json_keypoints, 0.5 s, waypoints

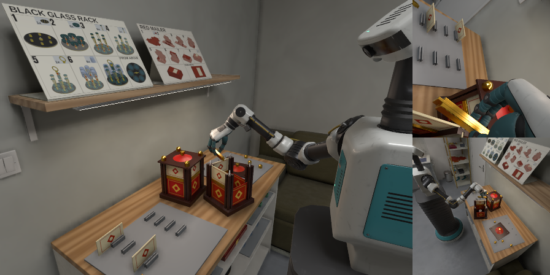R 539 -434 288, 17 -14 -97, 70 71 3, 10, tips 15 34 124, 25 58 126, 7 59 125, -10 43 56, -22 41 51. Base. Camera 168 542 724, 38 -87 -33, -92 -40 0
{"arm": {"points": [517.5, -417.7, 405.5, 528.2, -444.6, 288.1, 548.9, -423.6, 288.9], "thumb": [15.1, 34.0, 124.3], "index": [24.6, 58.0, 126.0], "middle": [6.7, 59.1, 125.0], "ring": [-9.9, 43.3, 55.7], "little": [-21.8, 41.4, 50.8]}, "base": [0.0, 0.0, 0.000]}

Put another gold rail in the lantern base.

{"arm": {"points": [512.4, -417.9, 406.4, 526.9, -441.6, 289.2, 540.8, -427.2, 289.8], "thumb": [17.1, 51.0, 118.3], "index": [22.5, 47.9, 122.0], "middle": [5.5, 52.0, 121.9], "ring": [-10.0, 43.5, 55.5], "little": [-21.4, 41.4, 50.8]}, "base": [-22.1, -15.6, -0.055]}
